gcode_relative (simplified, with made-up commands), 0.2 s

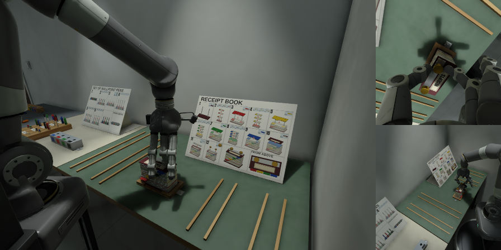R 273 -321 123, -2 0 -100, -100 6 2, 29, tips 0 -27 176, 30 98 175, 0 25 178, -30 100 175. Base. Camera -286 -436 449, 93 7 -35, 7 -100 -3

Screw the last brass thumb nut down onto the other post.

G91 G1 X-0.3 Y-0.1 Z-1.8 A0.0 B0.0 C10.4 S29.9
M100 (index) 0.0 9.3 -5.9
M100 (ring) 0.0 8.7 -5.4
